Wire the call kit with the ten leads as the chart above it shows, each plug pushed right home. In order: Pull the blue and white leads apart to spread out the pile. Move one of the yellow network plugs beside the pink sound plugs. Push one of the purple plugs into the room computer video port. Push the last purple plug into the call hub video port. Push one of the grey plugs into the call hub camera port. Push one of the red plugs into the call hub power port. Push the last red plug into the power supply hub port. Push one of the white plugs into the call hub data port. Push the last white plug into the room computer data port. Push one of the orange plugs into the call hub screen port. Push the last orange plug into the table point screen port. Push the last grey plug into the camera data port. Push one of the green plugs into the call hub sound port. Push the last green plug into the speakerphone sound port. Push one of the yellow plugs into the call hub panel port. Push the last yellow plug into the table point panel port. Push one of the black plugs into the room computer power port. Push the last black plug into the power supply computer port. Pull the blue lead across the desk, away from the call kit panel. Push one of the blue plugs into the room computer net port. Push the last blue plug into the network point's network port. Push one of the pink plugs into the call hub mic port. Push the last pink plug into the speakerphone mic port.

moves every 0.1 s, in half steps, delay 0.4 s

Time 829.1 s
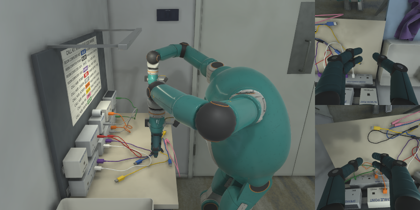C522 R488619573498600501491501400021t500480645i512518646m488518647e536562631 L495624445497600500499500400023t500520645i512480646m488481647e530561379

R532564477500568500500e492512498
R532562476500568500500
R534558475500568500500
R536560477500568500500
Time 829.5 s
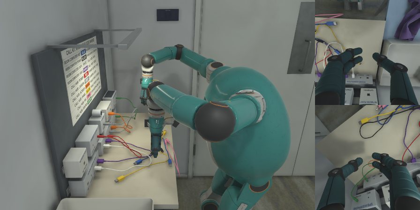C522 R484625569498600502448501414021t500480645i512518646m488518647e530564627 L495624445497600500499500400023t500520645i512480646m488481647e530561379

R536560479500568500500
R540556481500568500500
R546552483500568500500
R550544489500564500500
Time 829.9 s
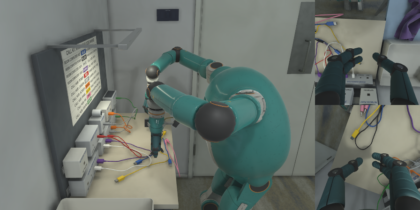C522 R491639564499600504413501450021t500480645i512518646m488518647e527568626 L495624445497600500499500400023t500520645i512480646m488481647e530561379

R550536495500558500500
R532522499500536500500
R512508500498514500500
R500500500
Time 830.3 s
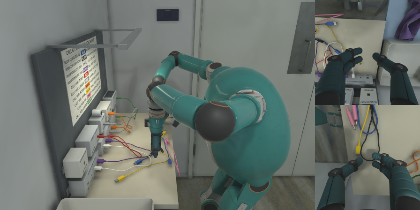C522 R499651560501600504400501498021t500480645i512518646m488518647e524574625 L495624445497600500499500400023t500520645i512480646m488481647e530561379

R498498500500500500500e498492498
hold
R500500500
hold
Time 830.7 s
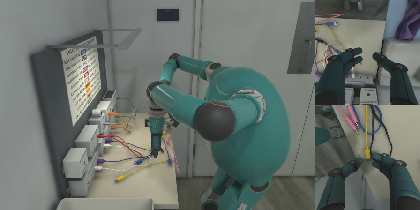C522 R507656559502600504403501526021t500480645i512518646m488518647e525578626 L495624445497600500499500400023t500520645i512480646m488481647e530561379

hold
R500522498500496500500
R500542494500492500500
R500544494500492500500
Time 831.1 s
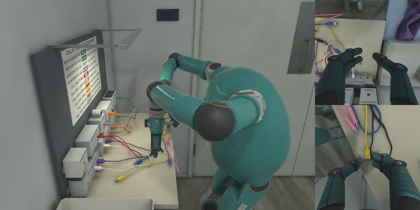C522 R506656559502600504403501526021t500480645i512518646m488518647e525577626 L495624445497600500499500400023t500520645i512480646m488481647e530561379

R500534498
R500520500
R500508500
hold
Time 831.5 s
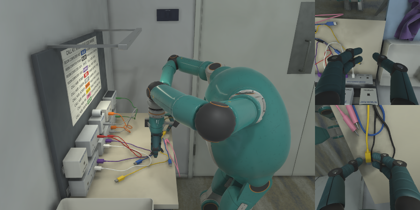C522 R506662559502600504403501522021t500480645i512518646m488518647e524579625 L495624445497600500499500400023t500520645i512480646m488481647e530561379

hold
hold
Rt500505500i500496500m500495500
hold
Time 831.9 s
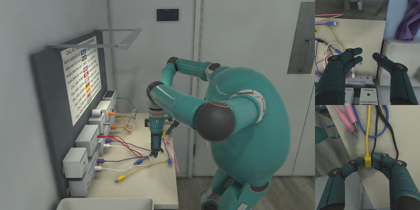C522 R506665558501600504402501521021t500480645i512518646m488518647e523583625 L495624445497600500499500400023t500520645i512480646m488481647e530561379

Rt500505500i500496500m500495500
Rt500505500i500496500m500495500
Rt500499500i500495500m500499500
Rt500507498i500495499m500494498
Rt500521490i500485493m500483493
Rt500533481i500476488m500474487
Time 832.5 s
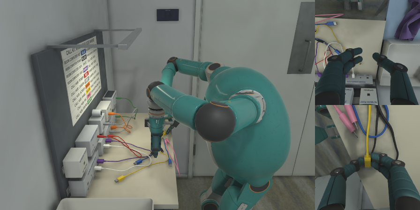C522 R506665558501600504402501521014t500485645i512515646m488515647e523583625 L495624445497600500499500400023t500520645i512480646m488481647e530561379

Rt500535478i500473486m500472485
Ri500473486
hold
Rt500529483i500477489m500476488
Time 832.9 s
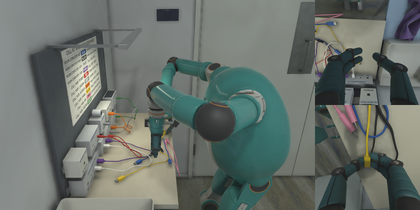C522 R506665558501600504402501521010t500486646i512513647m488513647e523583625 L495624445497600500499500400023t500520645i512480646m488481647e530561379

Rt500524487i500481491m500480491
R500482500
R500452500
R502436498500492500500
R504438496500480500500
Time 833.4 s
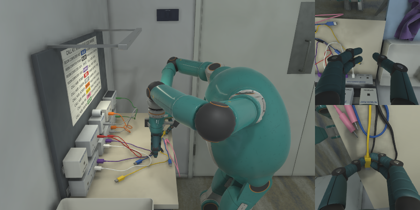C522 R506665558501600504402501521008t500488645i512513646m488513647e523583625 L495624445497600500499500400023t500520645i512480646m488481647e530561379

R506446496500470500500
R506450494500466500500
R506452494500464500500e504466496
R506450492500464500500
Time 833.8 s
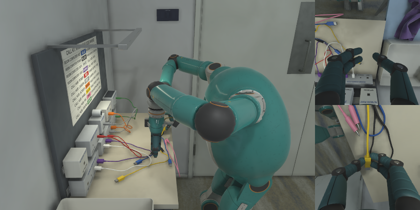C522 R507657558501600504402500519009t500487645i512513646m488513647e524578626 L495624445497600500499500400023t500520645i512480646m488481647e530561379

R508450492500464498500
R508452494500464498500
R506462496500472500500
hold
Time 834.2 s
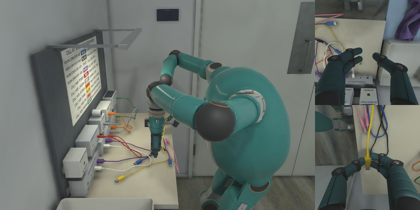C522 R508646557500600504400500495009t500487645i512513646m488513647e525571626 L495624445497600500499500400023t500520645i512480646m488481647e530561379

hold
hold
R500500498
hold
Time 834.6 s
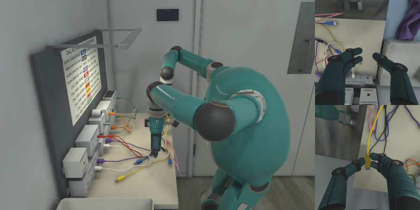C522 R509636556499600503404500471009t500487645i512513646m488513647e526566625 L495624445497600500499500400023t500520645i512480646m488481647e530561379

hold
hold
R476482512502476502500
R454462525504452506500
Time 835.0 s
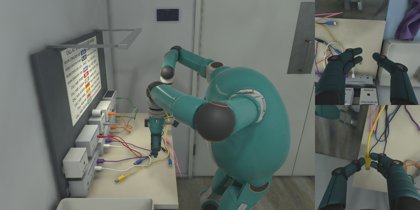C522 R509636555500600503405501470009t500487645i512513646m488513647e526566625 L495624445497600500499500400023t500520645i512480646m488481647e530561379

R442452531504440508500
R441454533504436508500
R435460533502434508500
R429468533502434508500
R425480533500434508500
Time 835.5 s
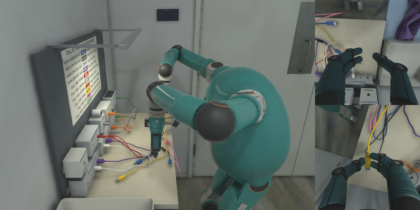C522 R504632558497600504411499454009t500487645i512513646m488513647e528564626 L495624445497600500499500400023t500520645i512480646m488481647e530561379

R420488531500434508500e508498506
R420496529498436510500e502504502
R420498529498438510500t500526485i500479490m500478489e496510500
R416502529498448508500t500529483i500476489m500476488
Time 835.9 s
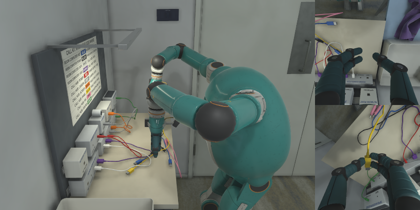C522 R490623565490599503442496418009t500487645i512513646m488513647e532562629 L495624445497600500499500400023t500520645i512480646m488481647e530561379

R412502525498462506500t500532480i500474487m500473486
R410506517500480502500t500533479i500473486m500472485
R410516513500492502500
R418538507
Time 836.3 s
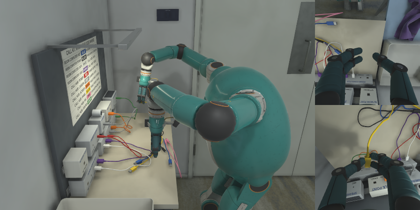C522 R473622571485599495486493401009t500488645i512513646m488513647e533564629 L495624445497600500499500400023t500520645i512480646m488481647e530561379

R432556505
R454564503
R474560502e484522486
R490536500t500531481i500474487m500474486
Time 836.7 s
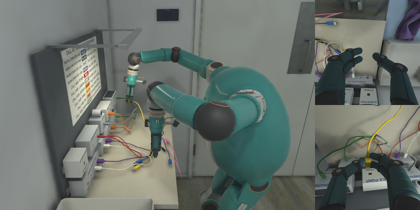C522 R454623576485598491505491400008t500488645i512513646m488513647e524568624 L495624445497600500499500400023t500520645i512480646m488481647e530561379

R498512500t500526486i500479490m500478490
Rt500524487i500480491m500479490
hold
hold
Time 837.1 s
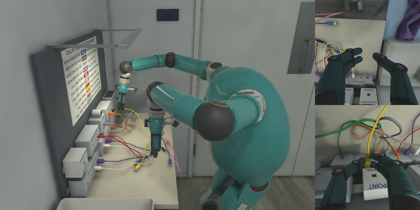C522 R443636577484598491505491400008t500488645i512513646m488513647e517575619 L495624445497600500499500400023t500520645i512480646m488481647e530561379

hold
hold
hold
hold
